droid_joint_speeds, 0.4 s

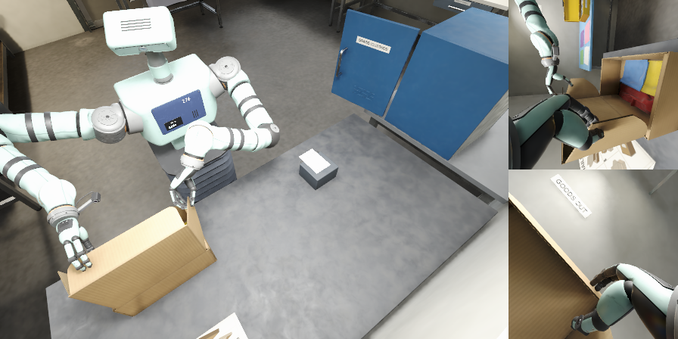R joints 69 122 -77 133 0 -32 125, 462 -409 321, 68 0 -74, 74 0 68, 56, tips 13 5 104, 18 73 105, 4 74 105. L joints 72 13 -41 105 75 -94 1, 443 -137 286, 62 -11 -77, 16 99 -1, 0, tips 13 -33 103, 17 -42 104, 3 -45 104. Torso joints 294. Base. Camera 884 -138 925, -54 28 -79, 54 84 -7

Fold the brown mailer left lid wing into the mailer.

[0.00, -0.03, -0.05, -0.01, -0.09, -0.03, 0.07, 0.50, 0.000, 0.000, 0.000, 0.000, 0.000, 0.000, 0.000, 0.000, 0.000, 0.00, 0.00, 0.00, 0.00, 0.00, 0.00, 0.00, 1.00, 0.000, 0.000, 0.000, 0.000, 0.000, 0.000, 0.000, 0.000, 0.000, 0.000, 0.000, 0.000, 0.000]
